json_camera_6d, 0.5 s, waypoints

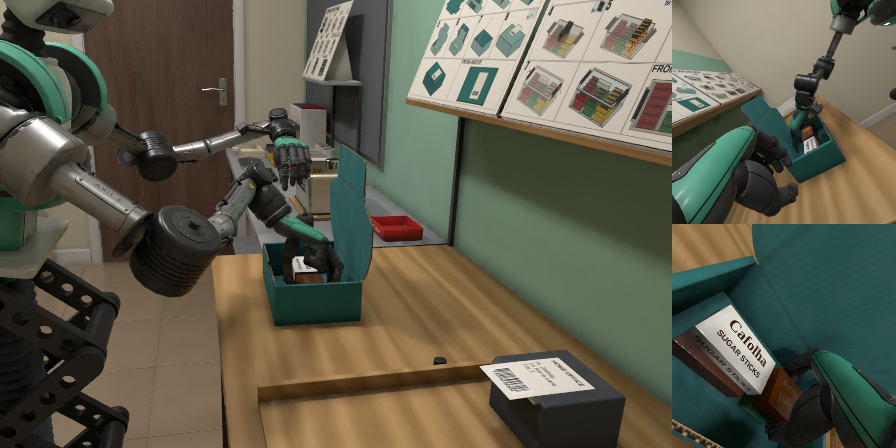R -49 117 1088, 5 99 -10, 98 -3 19, 55, tips 14 14 124, 23 83 125, 6 84 125, -9 42 57, -22 41 51. L -117 -98 1358, 7 97 -23, -29 24 93, 21, tips 15 -29 124, 21 -65 125, 4 -65 125, -13 -66 122, -28 -67 109. Base. Camera 459, 3 -96 -28
{"right": {"position": [-0.049, 0.117, 1.088], "rotation": [-0.191, 0.106, 0.976, 0.981, -0.026, 0.194], "gripper": 0.055, "thumb": [0.014, 0.014, 0.124], "index": [0.023, 0.083, 0.125], "middle": [0.006, 0.084, 0.125], "ring": [-0.009, 0.042, 0.057], "little": [-0.022, 0.041, 0.051]}, "left": {"position": [-0.117, -0.098, 1.358], "rotation": [-0.955, 0.003, -0.296, -0.287, 0.237, 0.928], "gripper": 0.021, "thumb": [0.015, -0.029, 0.124], "index": [0.021, -0.065, 0.125], "middle": [0.004, -0.065, 0.125], "ring": [-0.013, -0.066, 0.122], "little": [-0.028, -0.067, 0.109]}, "base": [0.000, 0.000, 0.000]}

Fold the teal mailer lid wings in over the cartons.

{"right": {"position": [-0.049, 0.098, 1.082], "rotation": [-0.191, 0.106, 0.976, 0.981, -0.026, 0.194], "gripper": 0.059, "thumb": [0.015, 0.010, 0.124], "index": [0.023, 0.084, 0.125], "middle": [0.007, 0.084, 0.125], "ring": [-0.009, 0.040, 0.063], "little": [-0.021, 0.038, 0.057]}, "left": {"position": [-0.117, -0.098, 1.358], "rotation": [-0.955, 0.003, -0.296, -0.287, 0.237, 0.928], "gripper": 0.021, "thumb": [0.015, -0.029, 0.124], "index": [0.021, -0.064, 0.125], "middle": [0.004, -0.065, 0.125], "ring": [-0.013, -0.066, 0.122], "little": [-0.027, -0.067, 0.109]}, "base": [0.000, 0.000, 0.000]}
